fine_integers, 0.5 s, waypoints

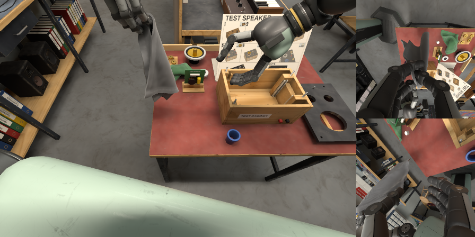R 492 -43 1115, -11 63 -76, -37 -74 -56, 52, tips 0 -35 145, 23 34 147, 0 34 147, -23 34 146. L 463 189 1219, 4 -24 -97, 98 17 0, 0, tips 0 4 144, 23 8 142, 0 -12 149, -23 7 142. Base. Camera 122 16 1403, 52 12 -85, 23 -97 0
49173,-4311,111507,-24290,4198,3095,5200,0,-3539,14519,2303,3392,14654,0,3430,14691,-2303,3410,14649,46299,18888,121892,18902,22561,-2430,0,0,391,14383,2303,847,14203,0,-1194,14898,-2303,711,14184,0,0,0

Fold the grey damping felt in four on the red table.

49173,-4325,111503,-24291,4198,3094,5252,0,-3583,14524,2303,3344,14653,0,3466,14696,-2303,3366,14643,46285,18878,121910,18898,22555,-2435,0,0,-1360,13369,2303,889,14114,0,736,14110,-2303,773,14133,0,-1,-6
